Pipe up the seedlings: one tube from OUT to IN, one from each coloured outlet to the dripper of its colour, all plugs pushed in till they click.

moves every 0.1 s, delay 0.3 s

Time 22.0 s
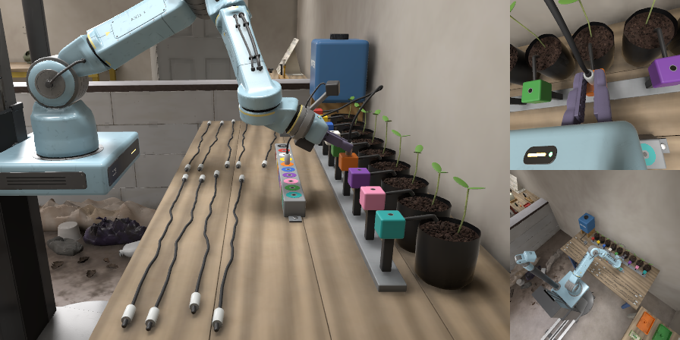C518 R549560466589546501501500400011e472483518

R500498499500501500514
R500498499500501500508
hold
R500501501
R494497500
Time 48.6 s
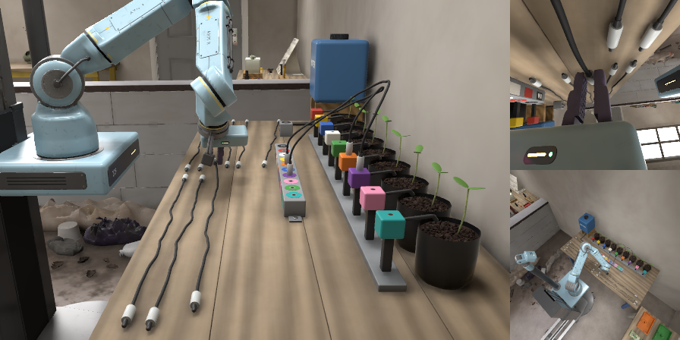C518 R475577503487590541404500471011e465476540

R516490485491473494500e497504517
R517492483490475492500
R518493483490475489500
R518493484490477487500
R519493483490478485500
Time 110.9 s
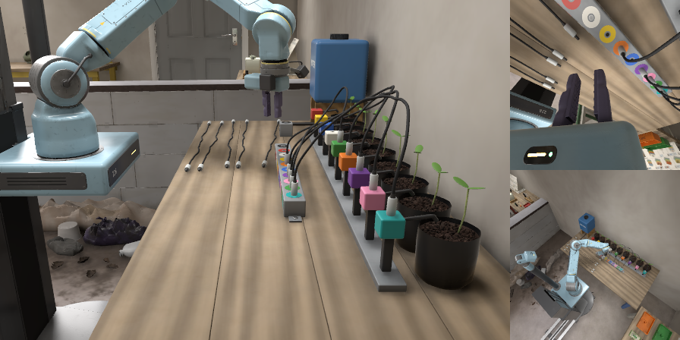C518 R512556517499600498585499448019e452473562

R493530512479481507500
R493528509482483505500
R494525507486487503500
R497516504491492501500
hold
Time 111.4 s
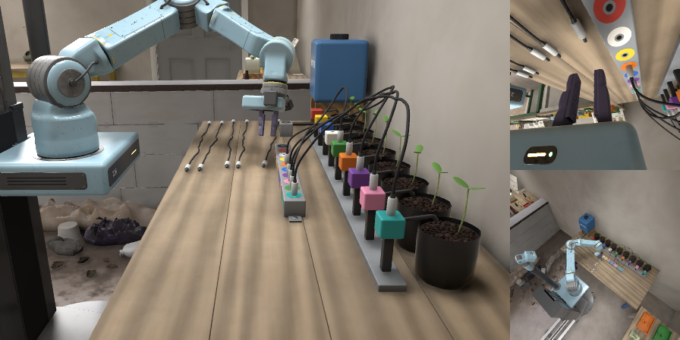C518 R509571524492592461598500481019e449494584

hold
R500511502
R500523505500499501500
R500528504
R500525501500499500500
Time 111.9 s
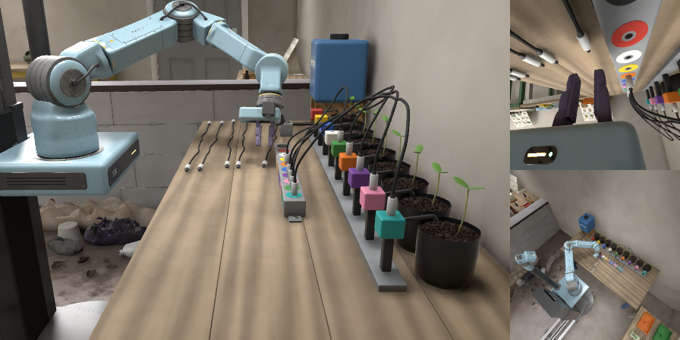C518 R508577526495588453599499488019e447501589

R500517500
R501508500
hold
R500500500
R500500501501500500481
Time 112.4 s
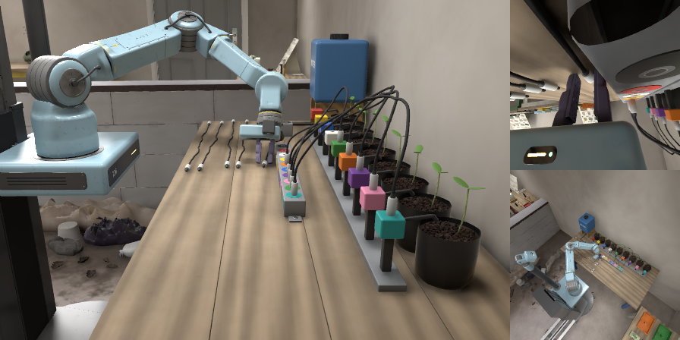C518 R508588527495588453599500490019e449507590

hold
R500500500500500500500
hold
hold
hold
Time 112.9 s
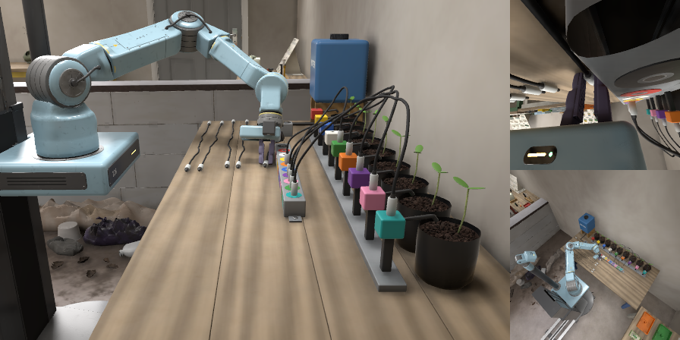C518 R508588527495588453599500490012e450507589

hold
hold
R500487500503503499500
R500475499506506499500
R499473497513512497500
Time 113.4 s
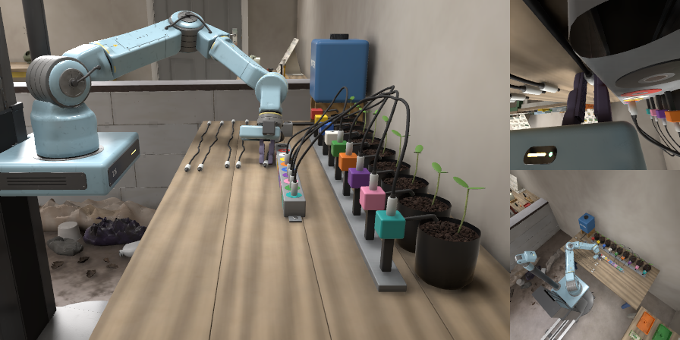C518 R508588527495588453599500490011e450507589

R499478496518517496500
R499482491520519494500
R499484488520519493500e509466463
R499486485519519491500
R499488483518520489500
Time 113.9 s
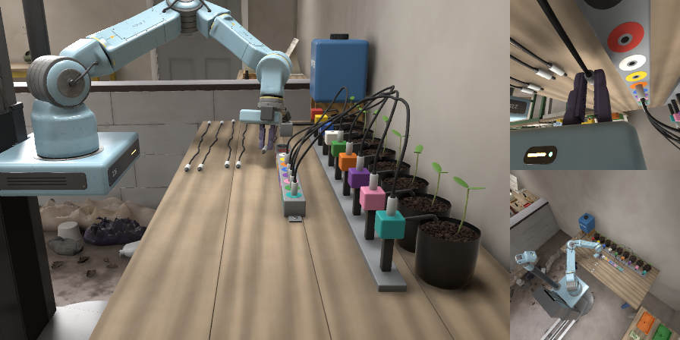C518 R508576525493597478594499466011e453489577

R499490482518520488500
R499491481517519487500
R499492480516519486500
R498492481514519485500
R498492481513519484500e497481470
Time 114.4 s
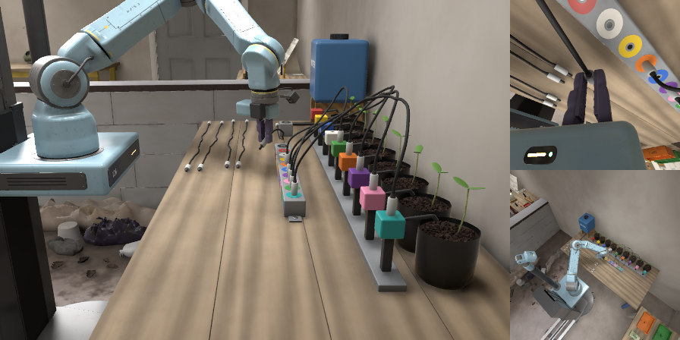C518 R508569515511599512575499434011e455472556

R498492481512519483500e497485473
R499492481511519482500e497488474
R499492480509519481500e498491477
R499494480508519480500e502496480
R500497480507519480500
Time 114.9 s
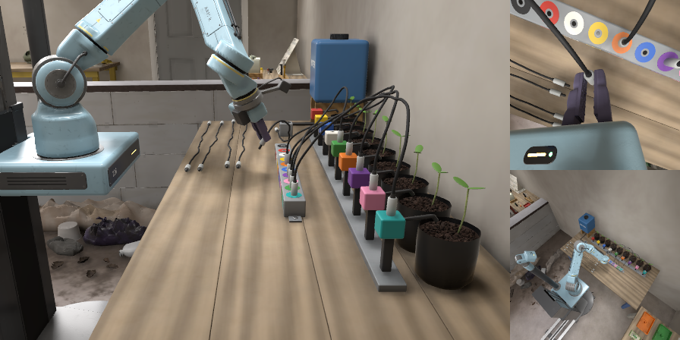C518 R507565505547585525547500412011e453463540

R502501481505518481500
R502504482503518482500
R503507483502516483500
R503509484501514484500
R502508488500509490500
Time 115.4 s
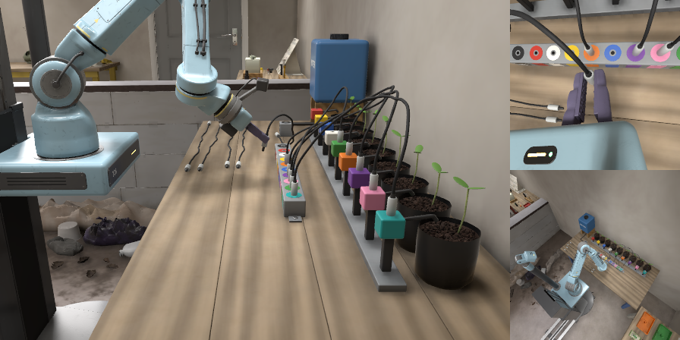C518 R507564495579560511514500401011e458465531

R501504494499504496500
R500500499500501499500
hold
hold
hold
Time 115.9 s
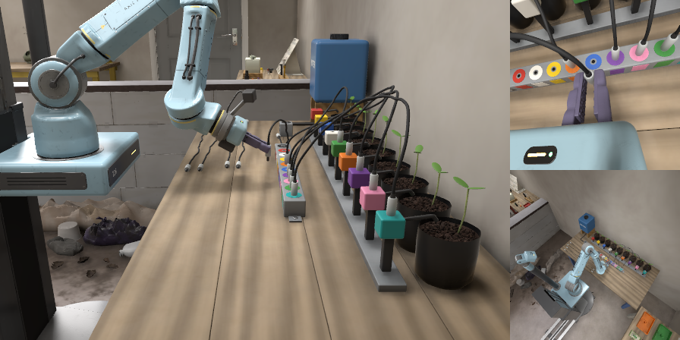C518 R508567490588547500500500400011e464472528

hold
hold
hold
hold
hold
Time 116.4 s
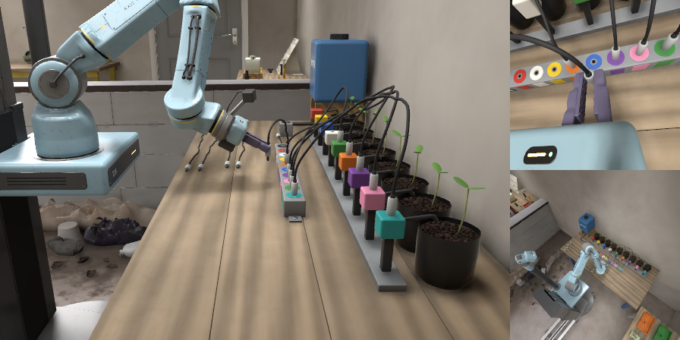C518 R508567490588547500500500400011e463471528

hold
hold
hold
hold
R513501500
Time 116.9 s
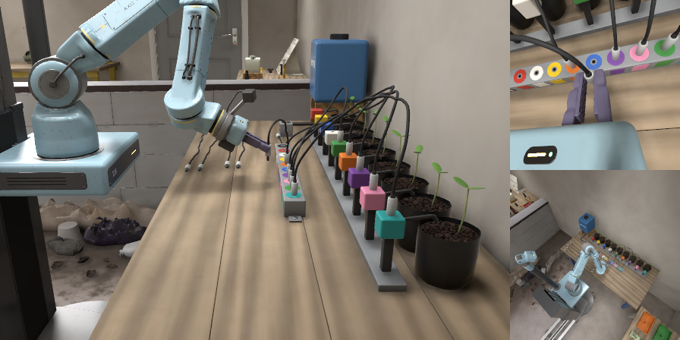C518 R508567490588547500500500400011e463471528

R526502500
R529507501
R523510501
R513510500
R504508500
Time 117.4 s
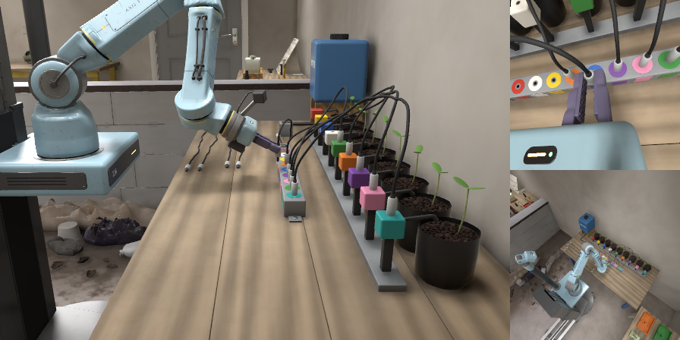C518 R516569490588547500500500400011e465474530

R500507500
R500508500
R500509500
R500509499
R500510499
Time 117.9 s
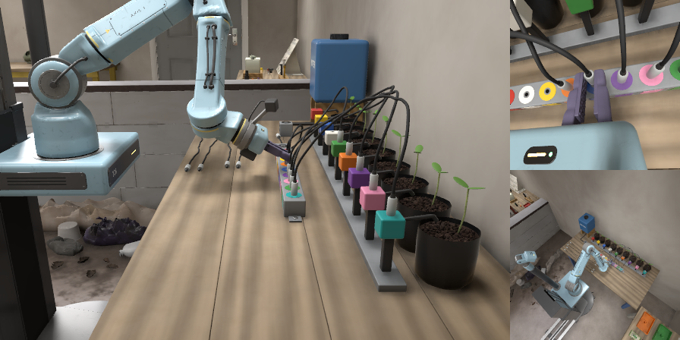C518 R520573490588547500500500400011e468479530

R500511499
hold
hold
R500503499
R500499499
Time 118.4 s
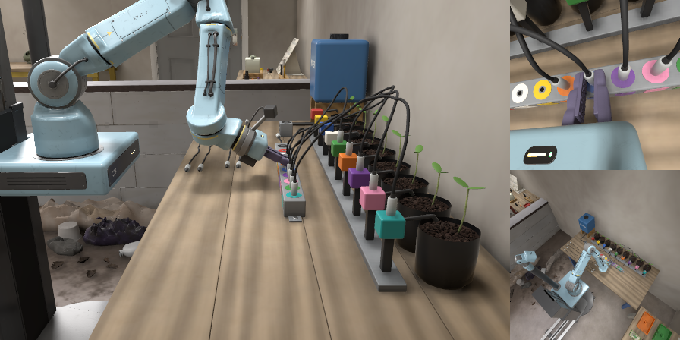C518 R520576490589545501500500400011e470481529

hold
hold
R500499499500500500514
R500499499500500500508
hold
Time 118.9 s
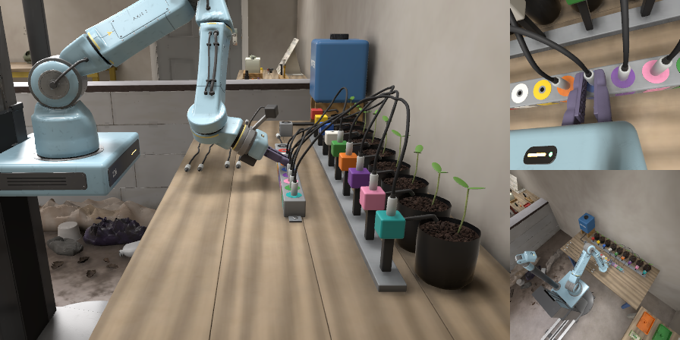C518 R520576490588547500500500400011e470481529

hold
R498498500
R488491499500501500500
R479484501500504501500
R477482512500512504500
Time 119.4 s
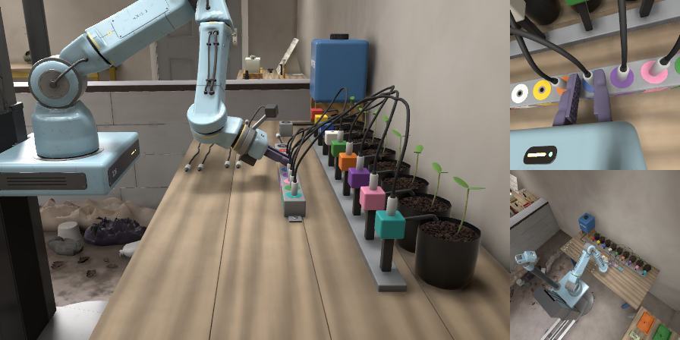C518 R520575490588547500500500400019e469480529

R482484525500519508500
R490489534501521509500
R497494535502520509500
R502498536503519509500
R502499537504519510500
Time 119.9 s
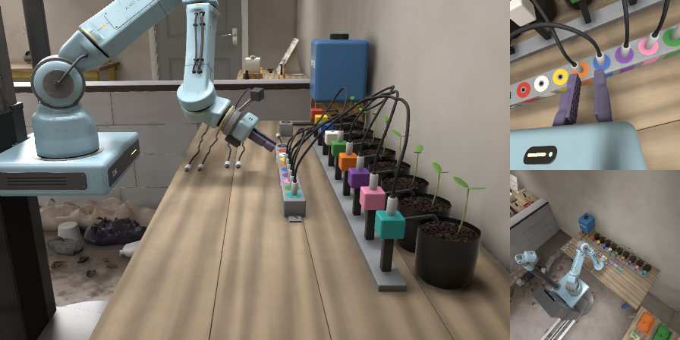C518 R510567499581555481477500403019e456468546

R502498539504519510500
R502498540505518510500
R503498540507518510500
R503498539508518510500
R503498542510517510500
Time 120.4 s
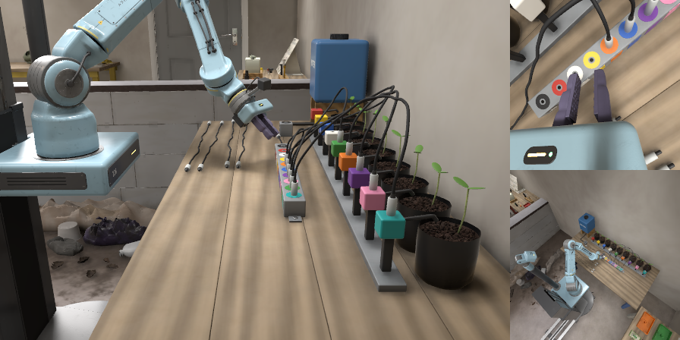C518 R511566518560570461445500416019e440467570

R503499545511517511500e495506510
R503498547513519512500e502502500
R503498549515519512500e507502496
R504498550518518511500e511502492
R504498552520518511500e515502489
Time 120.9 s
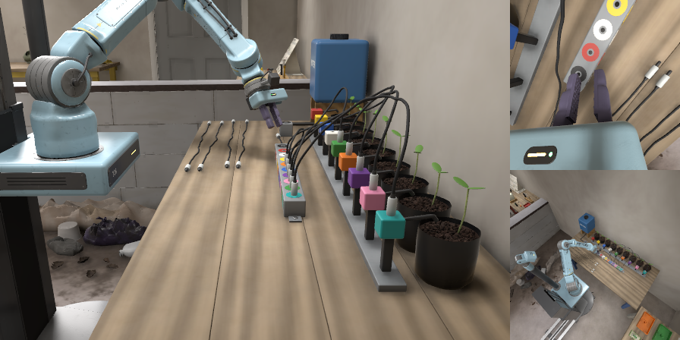C518 R512565542530587461421500439019e435471579

R504498552522517511500e516502487
R504499551523516509500e517502486
R504502550524515508500e517503486
R504507548525513507500e517505486
R504514546526512506500e519508486
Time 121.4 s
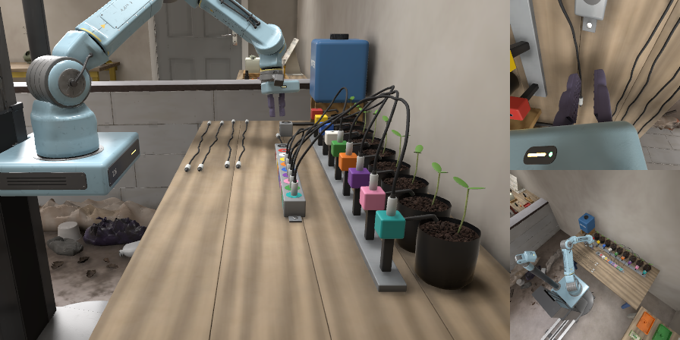C518 R514564570504600491406500467019e442473574

R504520543527512504500e520510486
R504523537525510503500e520512487
R503523530520508502500
R503516520513505501500
R501508509
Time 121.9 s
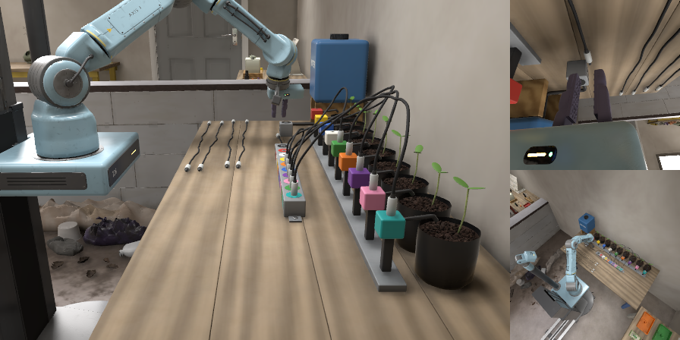C518 R515571594495593536401500488019e451478568

hold
hold
hold
hold
R499511502
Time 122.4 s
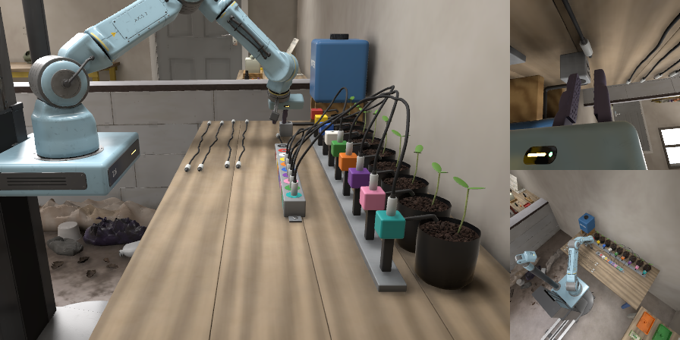C518 R516575599496589546400500492019e455480567

R499521503
R500527503500499500500
R500525501
R500517500
R500508499
hold
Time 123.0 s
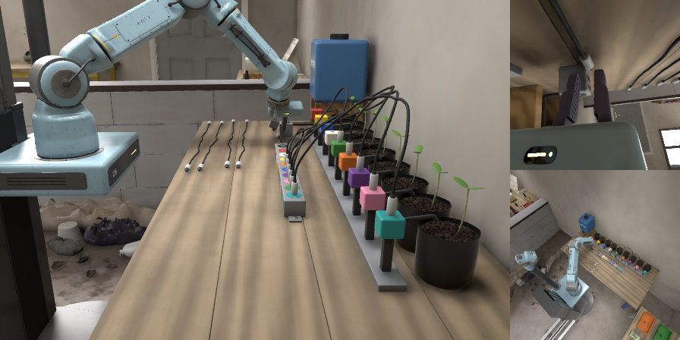C518 R515583600496589546400500491019e457485568

hold
R500500501500500500481
hold
hold
hold
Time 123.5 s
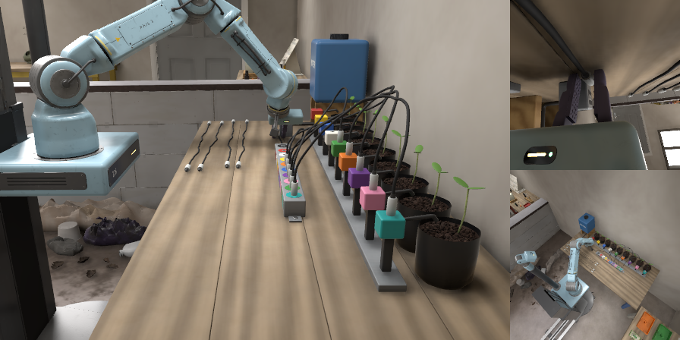C518 R516587600496589546400500491019e459487568

hold
hold
hold
hold
R500487500498499500500e493493504
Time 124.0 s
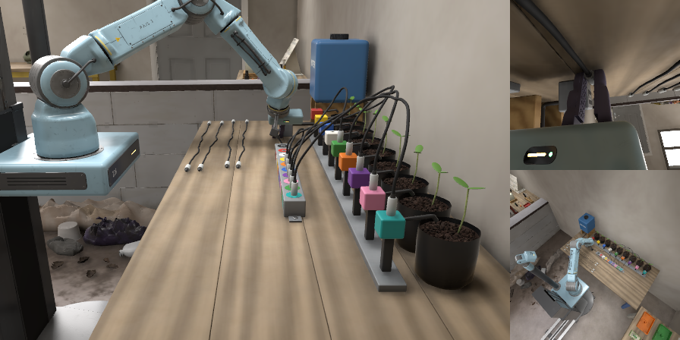C518 R516587600496589546400500491011e459487568

R500473500494497500500e486487508
R500466499486494498500e479486516
R501467496480491497500e477491522
R504466493476488496500
R506467487475487495500
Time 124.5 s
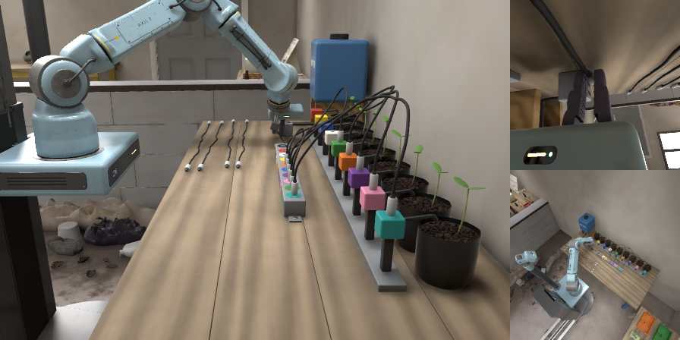C518 R515580600495591540401500488011e453483571

R508470483477487494500
R509470479477486493500
R510472476478484491500
R511474475479483490500
R512475474480483490500e483495511
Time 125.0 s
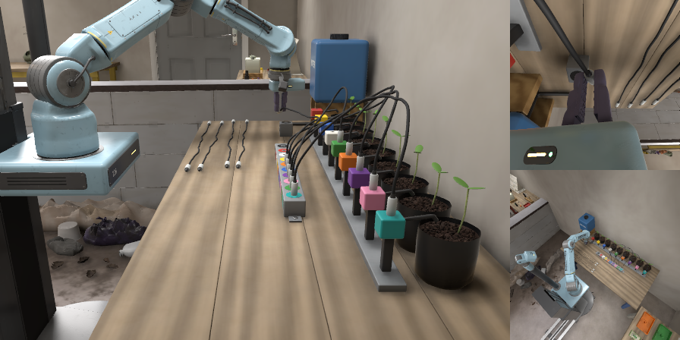C518 R518562594501600499406500466011e444480580

R513475473481483489500e482494510
R512478471483482488500e481490507
R511480468484480487500e480486504
R511483466486480487500e481485501
R511487466488480487500
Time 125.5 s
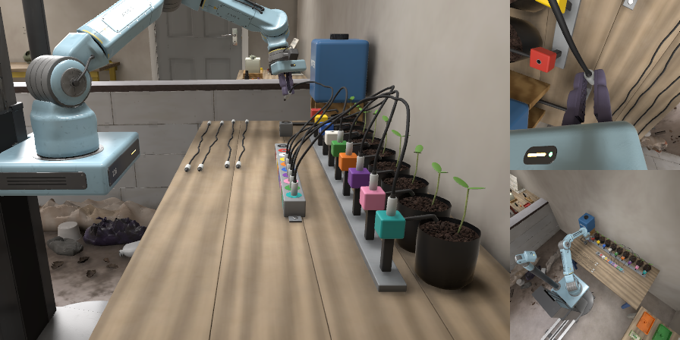C518 R524549580525591467421500439011e435476584

R509493466490480486500
R507498466491480487500
R506503468493480488500
R506505469495480488500
R506507471496480488500
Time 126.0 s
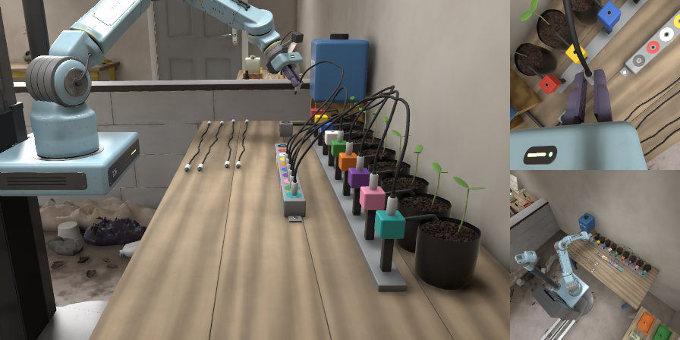C518 R530542562559572465449500414011e427469583

R507511474497481489500
R508514477498481490500e525503482
R508515480499483491500
R508516483500485493500
R506512490500491496500
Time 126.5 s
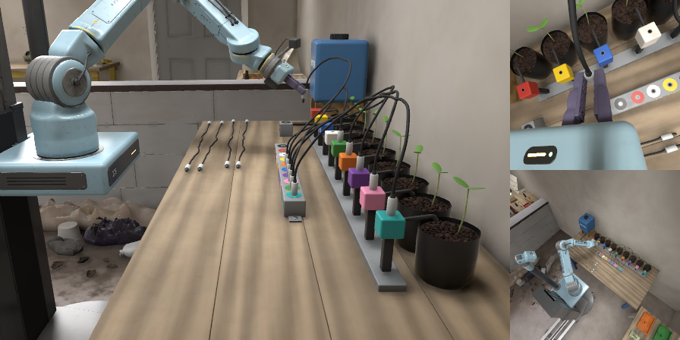C518 R534546546582555485482500402011e434468576

hold
R500500501500499500500
hold
hold
R500499500
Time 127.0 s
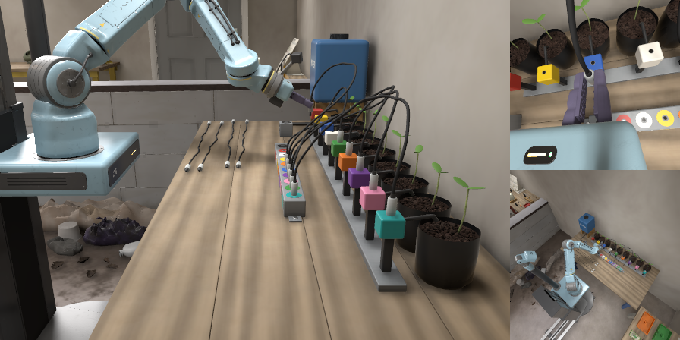C518 R537551541588547500500500400011e443471571

hold
hold
hold
R513501500
R525503501
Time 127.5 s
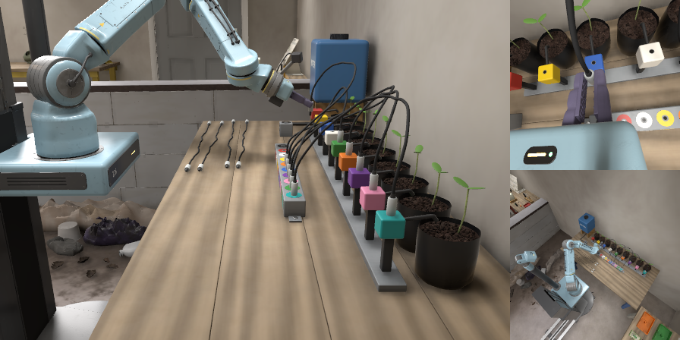C518 R537551540588547500500500400011e443470571

R527508501
R521510501
R512509500
R505508500
R500507500
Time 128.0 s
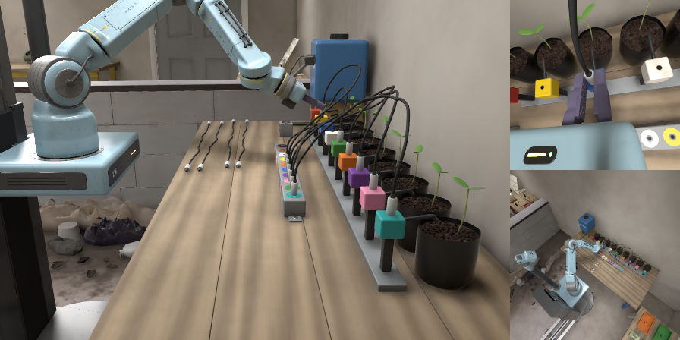C518 R547554541588547500500500400011e449476570

R499508500
R500509500
R500510500
R500511500
R500513500
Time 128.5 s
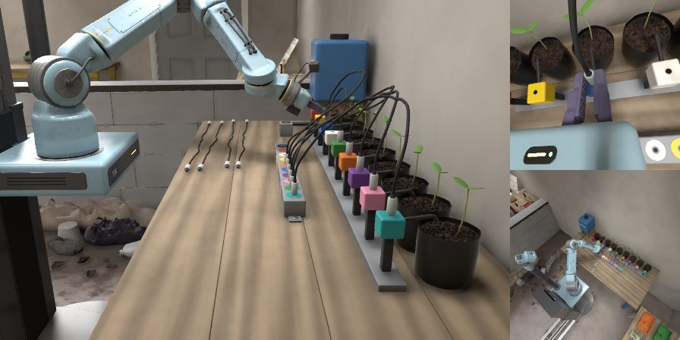C518 R548558541588547500500500400011e451480571

R500512500
hold
hold
R500504499
R500499499
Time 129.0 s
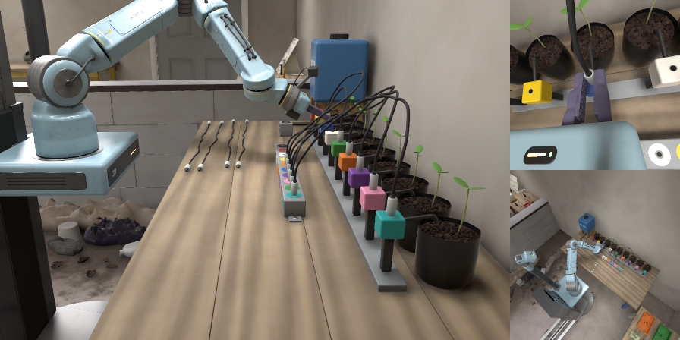C518 R548560541589545501500501400011e452482572

R500498499
hold
hold
R500498499500500499514
R500498499500500499508
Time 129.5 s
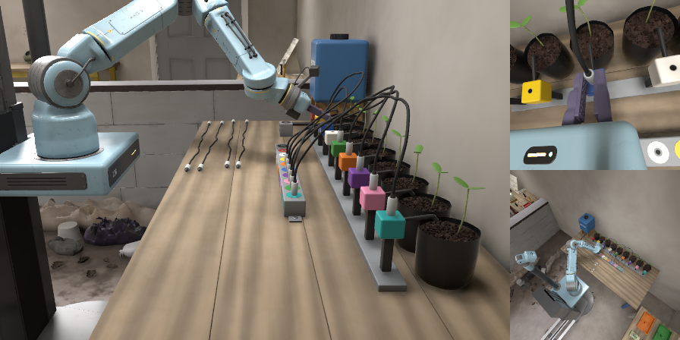C518 R548560541588547500500500400011e452481571

hold
R500500500
R494496500
R483488498500498501500
R474483498499491504500
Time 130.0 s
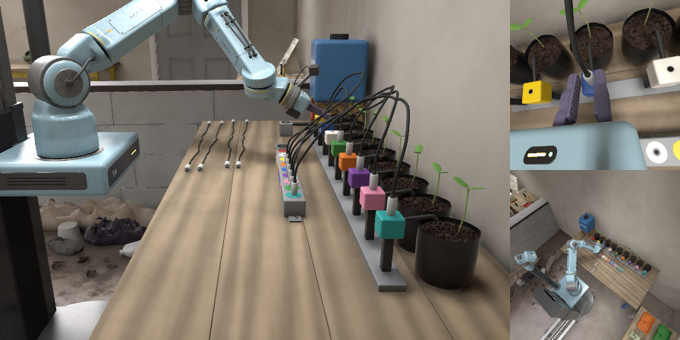C518 R548559541588547500500500400019e452480571

R473483498499482507500
R475487498499477510500e494460449
R476489497498476511500e495464446
R475490496497476511500e494471454
R476492497496477512500e493482473
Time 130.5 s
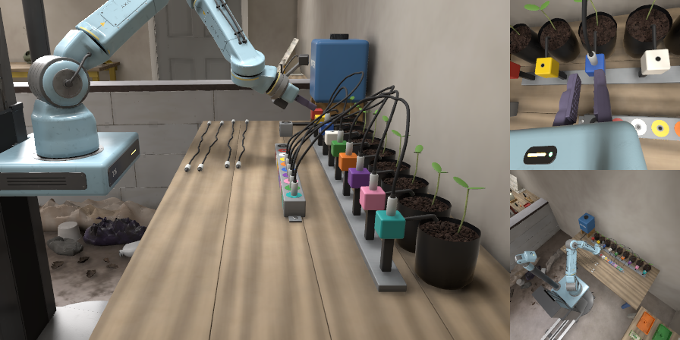C518 R536552540582555518522499403019e447465558

R475494497494477513500e493489485
R474495495492477513500e493491490
R472497493491477513500e494493492
R471500492488478514500
R471503490486479514500
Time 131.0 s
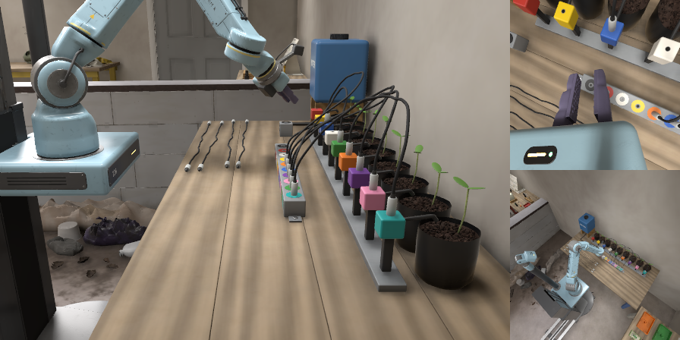C518 R523548538555573541561499421019e443455544

R472507489484479513500
R474510489483480512500
R476515489481481512500
R477518488479482511500
R479520489478483510500
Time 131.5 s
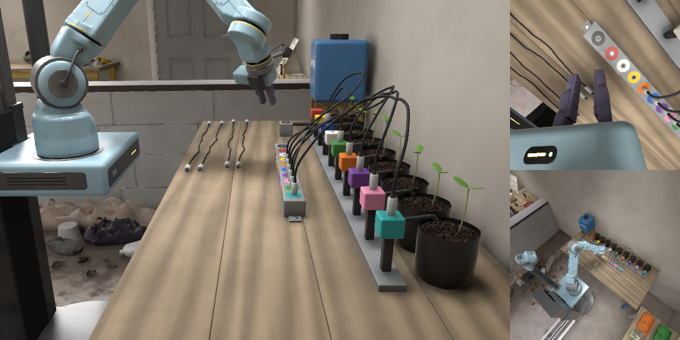C518 R508550532520592534587499450019e441454546

R481521491477484508500e501521539
R484524492475485507500
R486525493474487506500
R488526494474488505500e495542556
R490526496474489503500
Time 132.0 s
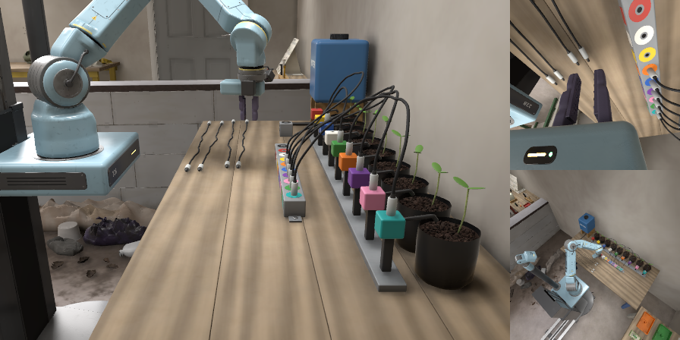C518 R497561527500600497598500479019e441463564

R491524497477491502500
R492521496482494501500
R495513498490497500500
R498505500496499500500
hold
